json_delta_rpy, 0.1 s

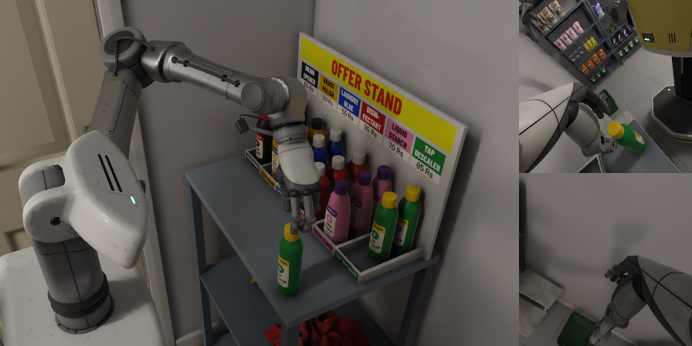R 489 -465 435, 0 0 -100, 100 0 0, 104, tips 9 -10 133, 25 112 135, 7 113 135, -11 113 131. L 453 179 209, 0 0 -100, 14 99 0, 47, tips 13 -19 134, 26 -82 135, 6 -83 135, -11 -43 71. Base. Camera 68 -439 826, 37 73 -58, 89 -45 0

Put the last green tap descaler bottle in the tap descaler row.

{"left": {"position": {"x": -0.1, "y": -0.3, "z": -5.2}, "grip": 0.45, "thumb": {"thumb_x": 0.0, "thumb_y": -1.2, "thumb_z": 0.2}, "index": {"index_x": 0.0, "index_y": 1.1, "index_z": 0.0}, "middle": {"middle_x": 0.0, "middle_y": 1.0, "middle_z": 0.0}}}
